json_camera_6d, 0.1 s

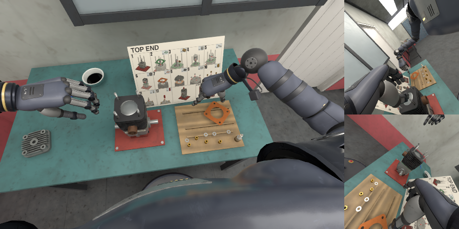R 144 -50 651, 2 42 91, -99 12 -3, 71, tips 15 -12 123, 15 106 124, 7 44 74, -10 40 66, -22 39 59. L -222 -5 427, 40 31 86, -88 41 26, 30, tips 15 -25 125, 21 -69 125, 4 -70 126, -12 -70 122, -28 -72 109. Base. Head -16 63. Camera 732, 0 -45 -89
{"right": {"position": [0.144, -0.050, 0.651], "rotation": [0.122, 0.898, -0.422, -0.992, 0.119, -0.033], "gripper": 0.071, "thumb": [0.015, -0.012, 0.123], "index": [0.015, 0.106, 0.124], "middle": [0.007, 0.044, 0.074], "ring": [-0.010, 0.040, 0.066], "little": [-0.022, 0.039, 0.059]}, "left": {"position": [-0.222, -0.005, 0.427], "rotation": [0.270, 0.860, -0.433, -0.875, 0.407, 0.262], "gripper": 0.030, "thumb": [0.015, -0.025, 0.125], "index": [0.021, -0.069, 0.125], "middle": [0.004, -0.070, 0.126], "ring": [-0.012, -0.070, 0.122], "little": [-0.028, -0.072, 0.109]}, "base": [0.000, 0.000, 0.000], "head": [-0.277, 1.102]}

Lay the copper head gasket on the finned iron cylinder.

{"right": {"position": [0.151, -0.047, 0.658], "rotation": [0.070, 0.898, -0.433, -0.997, 0.076, -0.003], "gripper": 0.067, "thumb": [0.015, -0.008, 0.124], "index": [0.014, 0.101, 0.125], "middle": [0.006, 0.043, 0.075], "ring": [-0.010, 0.040, 0.066], "little": [-0.021, 0.039, 0.060]}, "left": {"position": [-0.222, -0.005, 0.427], "rotation": [0.270, 0.860, -0.433, -0.875, 0.407, 0.262], "gripper": 0.029, "thumb": [0.015, -0.025, 0.125], "index": [0.021, -0.069, 0.126], "middle": [0.004, -0.070, 0.126], "ring": [-0.012, -0.070, 0.122], "little": [-0.028, -0.072, 0.109]}, "base": [0.000, 0.000, 0.000], "head": [-0.278, 1.102]}
